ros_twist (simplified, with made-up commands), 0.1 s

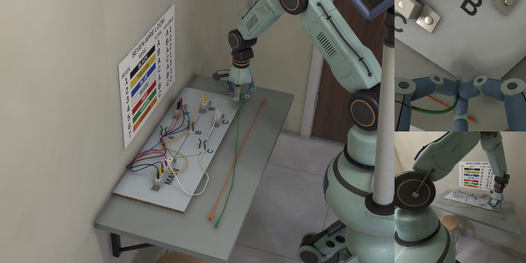R 439 -274 41, 0 0 -100, 13 -99 0, 3, tips 0 -12 132, 6 3 130, -8 6 132. Base. Camera -15 1445 1254, 26 -75 -61, -94 -35 2

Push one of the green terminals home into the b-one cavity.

twist: {linear: {x: 0.002, y: 0.000, z: 0.041}, angular: {x: 0.00, y: 0.00, z: 0.00}}
gripper: {position: 0.000}
thumb: {thumb_x: 0.000, thumb_y: 0.000, thumb_z: 0.000}
index: {index_x: 0.000, index_y: 0.000, index_z: 0.000}
middle: {middle_x: 0.000, middle_y: 0.000, middle_z: 0.000}
cmd_vel: {linear: {x: 0.000, y: 0.000}, angular: {z: 0.00}}
